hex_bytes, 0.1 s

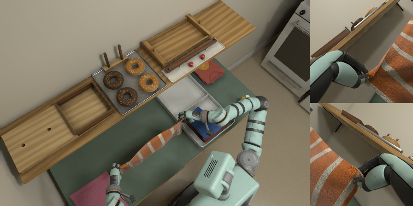R 130 1127 464, -52 85 2, -79 -49 35, 0, tips 15 35 103, 19 46 105, 3 44 104. L -179 1126 221, -2 85 53, 15 52 -84, 0, tips 15 -36 103, 18 -48 106, 4 -46 103. Base. Camera 1473, -1 89 45, 100 1 0

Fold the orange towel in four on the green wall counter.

7FA7C781881A7E1803FFF80080080080080080080080080080B8378207EF8077FAFFF800800800800800800800800800800800800
